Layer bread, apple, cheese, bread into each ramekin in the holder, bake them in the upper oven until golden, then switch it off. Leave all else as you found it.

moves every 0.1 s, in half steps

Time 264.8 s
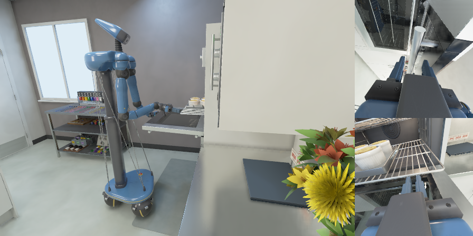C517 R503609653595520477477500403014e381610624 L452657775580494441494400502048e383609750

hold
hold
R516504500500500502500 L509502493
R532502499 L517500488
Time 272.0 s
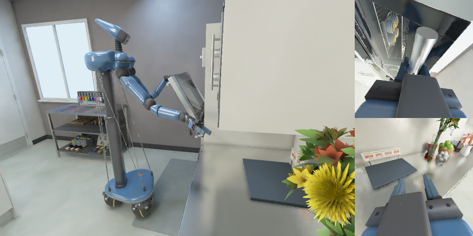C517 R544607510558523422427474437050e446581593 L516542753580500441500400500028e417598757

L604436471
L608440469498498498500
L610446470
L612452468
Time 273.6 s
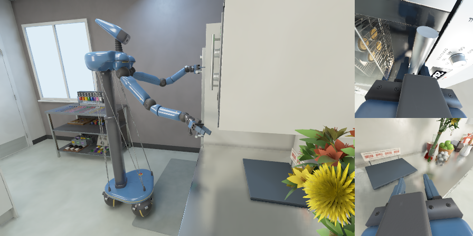C517 R544607511558523422427474437050e446581593 L575519739581501441501400500028e459553753

hold
hold
hold
R511516487
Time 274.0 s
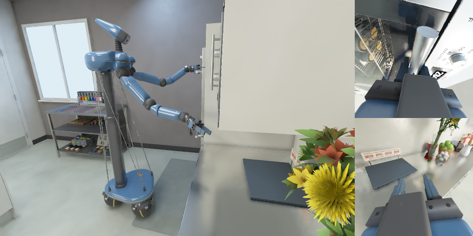C517 R544607511558523422427474437050e446581593 L575519739581500441500400500028e459553753

hold
R511516487 L505504490
hold
hold
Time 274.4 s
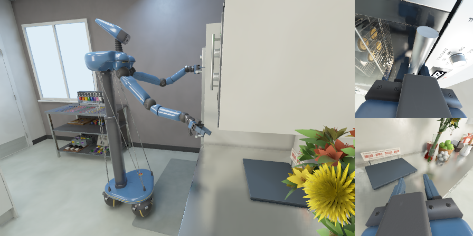C517 R544608510558523422427474437050e446580593 L575519739581500441500400500028e460553753

hold
L505504490500500500519
hold
hold
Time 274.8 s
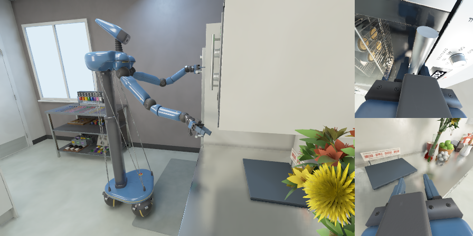C517 R544608510558523422427474437050e446580593 L575518738581500441500400500034e459553753

hold
hold
hold
L499508508
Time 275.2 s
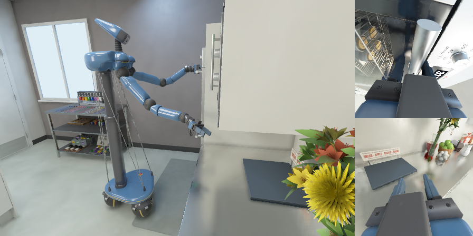C517 R544608509558523422427474437050e446580593 L575519737581500441500400500047e460553753

L490506515
R513510493 L471504527
L445504540
L442492556511496493500
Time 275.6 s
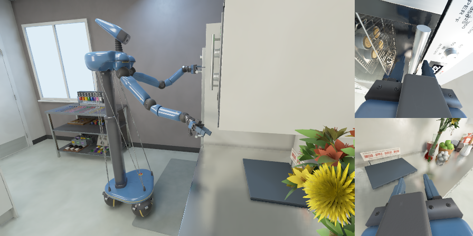C517 R545608510558523422427474437050e446580593 L565519745581500442500400499047e456560756

L457474566528490483500
L483458565545482475504
L514446558558478470500
L531440552564476469506
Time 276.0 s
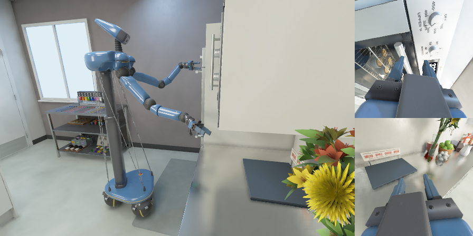C517 R544608510558523422427474437050e446580593 L563508760589502454483409462053e455559762

L533440550566476469500
L529442547563476473500
L527444545557478476500
L522456537546482481500
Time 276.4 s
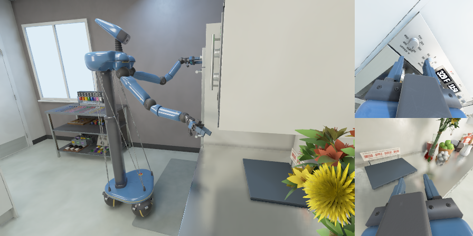C517 R544608510558523422427474437050e446580593 L568495770595501470477440424053e458549763

L516472524532486487500
L511486511517492494500
hold
hold
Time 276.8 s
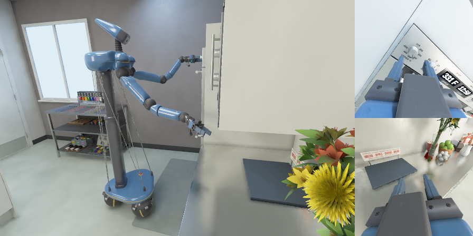C517 R544608510558523422427474437050e446580593 L569492773597500475478450416053e459546764

hold
hold
hold
hold
L506506499
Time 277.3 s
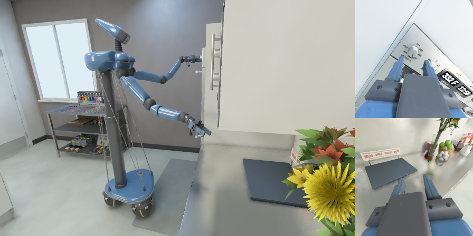C517 R544608510558523422427474437050e446580593 L569492773597500475478450416053e459546763

hold
hold
hold
hold
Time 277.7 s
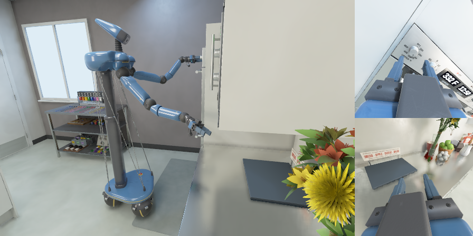C517 R544608510558523422427474437050e446580593 L569492773597500475478450416053e459546764

hold
hold
hold
hold
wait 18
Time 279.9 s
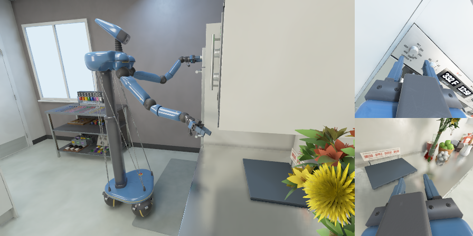C517 R544608510558523422427474437050e446580593 L569492773597500475478450416053e459546763

hold
hold
hold
hold
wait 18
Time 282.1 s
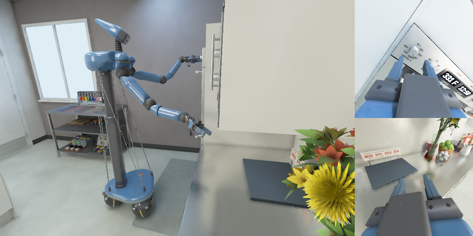C517 R544608510558523422427474437050e446580593 L569492773597500475478450416053e459546763

hold
hold
hold
hold
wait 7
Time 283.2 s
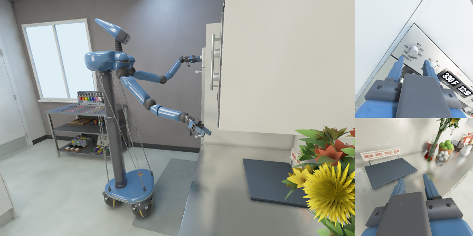C517 R544608510558523422427474437050e446580593 L569492773597500475478450416053e459546763

hold
hold
hold
hold
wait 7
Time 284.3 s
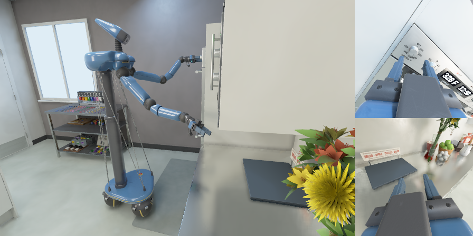C517 R544608510558523422427474437050e446580593 L569492773597500475478450416053e459546763

hold
hold
hold
hold
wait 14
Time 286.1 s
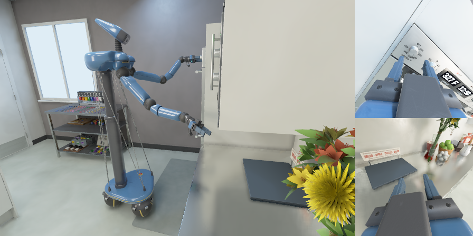C517 R544608510558523422427474437050e446580593 L569492773597500475478450416053e459546763

hold
hold
hold
hold
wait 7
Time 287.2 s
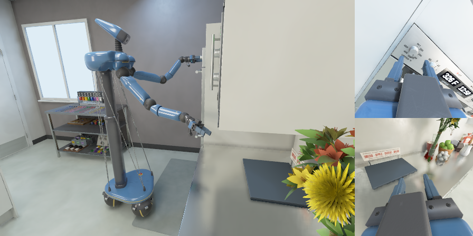C517 R544608510558523422427474437050e446580593 L569492773597500475478450416053e459546763

hold
hold
hold
hold
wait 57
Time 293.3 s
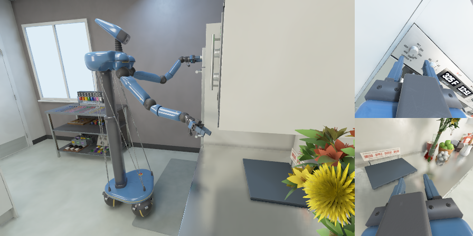C517 R544608510558523422427474437050e446580593 L569492773597500475478450416053e459546763

hold
hold
hold
hold
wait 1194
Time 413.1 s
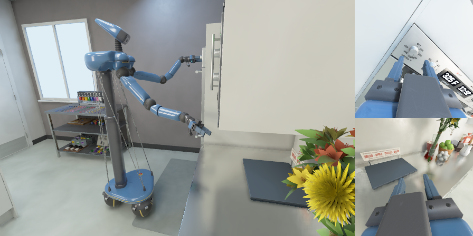C517 R544608510558523422427474437050e446580593 L569492773597500475478450416053e459546763

hold
hold
hold
hold
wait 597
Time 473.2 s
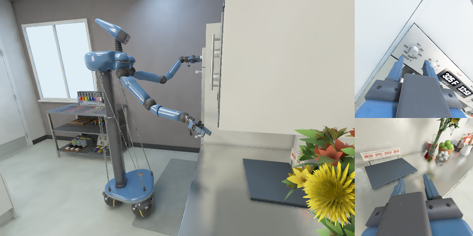C517 R544608510558523422427474437050e446580593 L569492773597500475478450416053e459546763

hold
hold
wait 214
L515502496
L529502493
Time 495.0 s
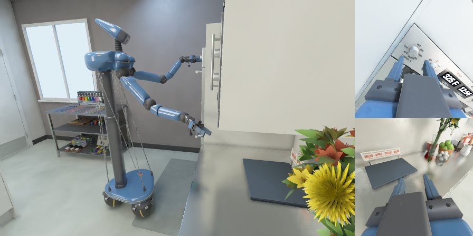C517 R544608510558523422427474437050e446580593 L571492772597500475478450416053e459545763

L545502491502498500500
L556504488
L558502486
L552502485
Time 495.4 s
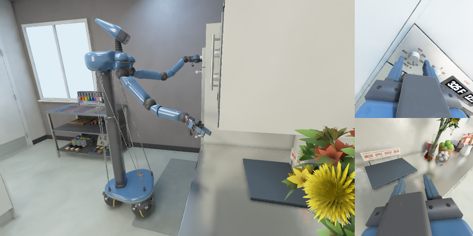C517 R544608510558523422427474437050e446580593 L581492770597500476479450416053e462537761

L541502490
L531504493
L519504496
L508502497
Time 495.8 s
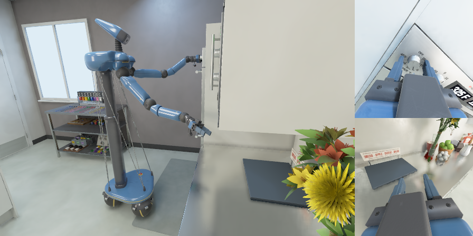C517 R544608510558523422427474437050e446580593 L586492769597500476479450416053e464530760

hold
L506504497500500502472
hold
L508504499500500500500
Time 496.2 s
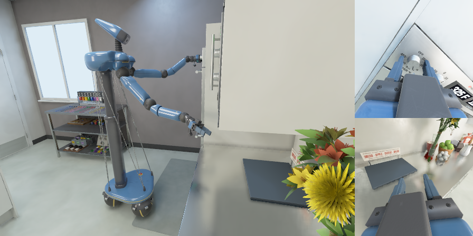C517 R544608510558523422427474437050e446580593 L586492769597500476479450416053e464530760

L506504499
L506502499
hold
hold
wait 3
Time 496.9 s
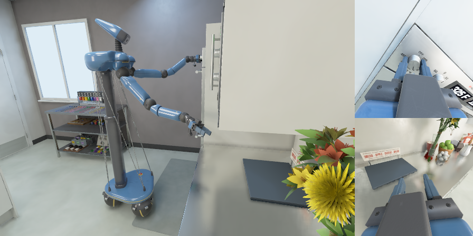C517 R544608510558523422427474437050e446580593 L586492769597500476479450416034e464530760

L506502497479500506500
L506502497459500512500
L506502497436500517500
L506502499417500521500
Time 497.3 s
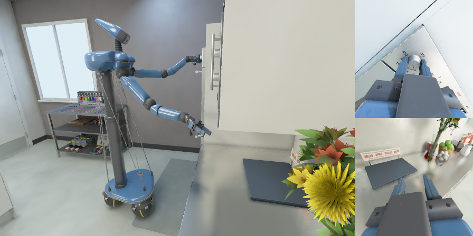C517 R544608510558523422427474437050e446580593 L586492769597500475483427433034e464530760

L506502499407498522500
L506504499407498524500
L508504499407500524500
L508504499407500524500
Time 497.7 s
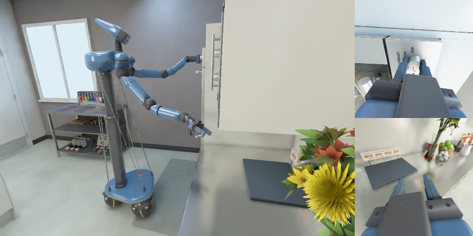C517 R544608510558523422427474437050e446580593 L585492769597500476499400496034e464530760

L508506499407500524500
L508506499407500524500
L506506499407500524500
L506506499407500526500
